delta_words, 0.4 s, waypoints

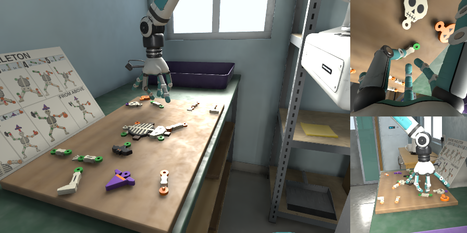R -81 258 826, 0 100 0, 75 0 66, 28, tips 0 -22 147, 113 -36 129, 13 17 147, -13 18 146, -112 -36 129. Base. Camera 325, -1 39 92, 100 4 0

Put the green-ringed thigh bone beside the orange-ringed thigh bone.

R left 2 down 26 near 3 tipaway 0 close 3t500504499i498500502m499498500r501498500l501500502 B500500500
